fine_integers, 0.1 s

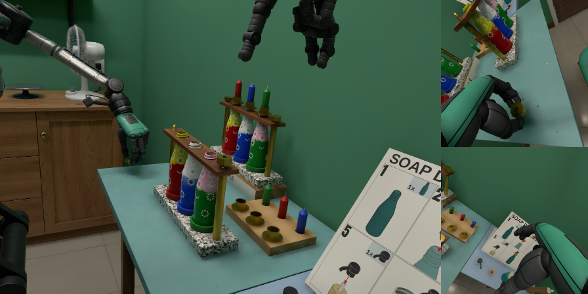R 473 -301 419, 0 1 -100, 100 0 0, 96, tips 15 -12 123, 24 105 124, 6 106 125, -10 40 66, -21 39 59. L 417 324 50, 1 0 -100, -40 92 0, 22, tips 15 -29 124, 24 -66 125, 6 -65 125, -10 -40 61, -21 -40 55. Base. Camera 184 -679 435, 46 83 -31, 89 -45 9
47277,-30137,41896,-22177,-22176,-57,9600,1504,-1229,12299,2370,10538,12434,607,10630,12534,-1004,4039,6627,-2106,3875,5942,41676,32352,4960,-6400,30666,-12,2178,1518,-2895,12368,2405,-6631,12513,621,-6515,12451,-983,-4005,6083,-2076,-4017,5512,0,0,0

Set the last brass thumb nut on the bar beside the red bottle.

47240,-30156,41883,-22180,-22177,-63,9600,1492,-1200,12307,2312,10562,12425,593,10631,12533,-1018,3996,6560,-2157,3848,5999,42040,31305,9623,-7117,30515,-15,684,1621,-4002,12117,2293,-5984,12336,607,-6113,12295,-987,-4001,5869,-2087,-3983,5386,-3,23,2
